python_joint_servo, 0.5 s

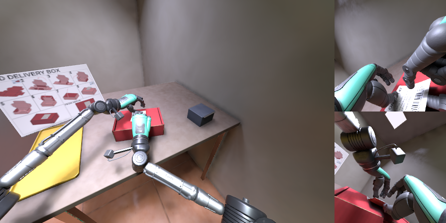R joints 35 8 -55 96 -70 -59 85, 605 36 930, 91 0 -42, 42 -8 90, 11, tips 15 27 124, 16 60 125, 6 45 67, -10 42 58, -22 41 54. L joints 64 28 -49 74 84 -31 -31, 703 32 920, 40 -43 -81, -56 59 -58, 23, tips 17 -28 124, 23 -67 126, 7 -67 126, -10 -40 66, -21 -39 60. Torso joints 206. Base. Head -10 26. Camera 166 -16 1271, 80 -16 -58, -17 -98 3
right.servo_j([0.617, 0.147, -0.961, 1.682, -1.214, -1.026, 1.492])
right.gripper.move(0.011)
right.move_thumb(0.015, 0.027, 0.124)
right.move_index(0.016, 0.060, 0.125)
right.move_middle(0.006, 0.045, 0.067)
right.move_ring(-0.010, 0.042, 0.058)
right.move_little(-0.022, 0.041, 0.054)
left.servo_j([1.118, 0.482, -0.858, 1.284, 1.459, -0.542, -0.542])
left.gripper.move(0.023)
left.move_thumb(0.017, -0.028, 0.124)
left.move_index(0.023, -0.067, 0.126)
left.move_middle(0.007, -0.067, 0.126)
left.move_ring(-0.010, -0.040, 0.066)
left.move_little(-0.021, -0.039, 0.060)
torso.move(0.206)
base.move(0.000, 0.000, 0.000)
head.move(-0.178, 0.448)

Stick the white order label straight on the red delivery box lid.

right.servo_j([0.574, 0.165, -0.975, 1.756, -1.225, -1.053, 1.461])
right.gripper.move(0.009)
right.move_thumb(0.015, 0.029, 0.123)
right.move_index(0.016, 0.061, 0.125)
right.move_middle(0.006, 0.043, 0.074)
right.move_ring(-0.010, 0.041, 0.065)
right.move_little(-0.022, 0.040, 0.058)
left.servo_j([1.109, 0.475, -0.861, 1.269, 1.464, -0.538, -0.564])
left.gripper.move(0.044)
left.move_thumb(0.010, -0.008, 0.126)
left.move_ring(-0.010, -0.040, 0.067)
left.move_little(-0.021, -0.039, 0.059)
head.move(-0.175, 0.450)
